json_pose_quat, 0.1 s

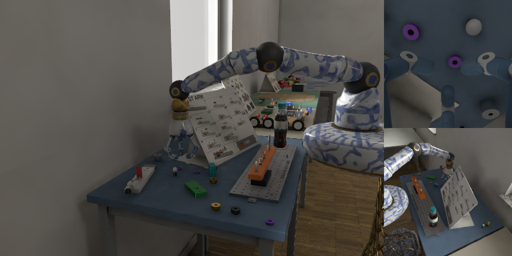R 645 195 53, -1 0 -100, 100 0 -1, 34, tips 0 -25 133, 22 12 133, -22 13 133. Base. Camera 154 1239 445, 38 -89 -24, -92 -39 -2
{"arm": {"position": [0.645, 0.195, 0.053], "rotation": [0.001, -0.706, -0.708, 0.005], "gripper": 0.034, "thumb": [0.000, -0.025, 0.133], "index": [0.022, 0.012, 0.133], "middle": [-0.022, 0.013, 0.133]}, "base": [0.000, 0.000, 0.000]}

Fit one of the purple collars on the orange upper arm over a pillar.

{"arm": {"position": [0.655, 0.192, 0.049], "rotation": [0.000, -0.706, -0.709, 0.001], "index": [0.021, 0.013, 0.133], "middle": [-0.021, 0.013, 0.133]}}
